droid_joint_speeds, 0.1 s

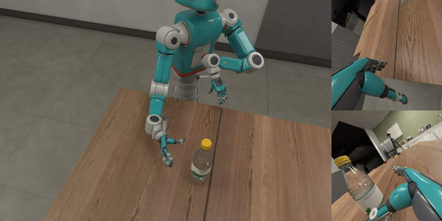R joints 22 19 31 76 90 -33 6, 451 -336 114, 82 57 0, 57 -82 10, 63, tips 10 -25 70, 14 87 72, 2 88 71, -8 88 68, -21 83 54. L joints 63 14 -90 132 21 -116 99, 253 -22 57, 0 0 -100, -100 0 0, 63, tips 10 8 81, 14 -69 82, 3 -70 83, -8 -70 80, -19 -69 68. Torso joints 269. Camera 840 -636 832, -59 36 -73, 50 86 2

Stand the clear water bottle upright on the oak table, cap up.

[0.04, -0.03, -0.03, -0.03, -0.01, 0.03, -0.04, 0.00, 0.001, 0.010, 0.015, 0.003, -0.043, 0.033, 0.000, -0.027, 0.018, 0.000, -0.025, 0.020, 0.013, -0.016, 0.026, 0.00, 0.00, 0.00, 0.00, 0.00, 0.00, 0.00, 0.00, 0.000, 0.000, 0.000, 0.000, 0.000, 0.000, 0.000, 0.000, 0.000, 0.000, 0.000, 0.000, 0.000, 0.000, 0.000, 0.000]
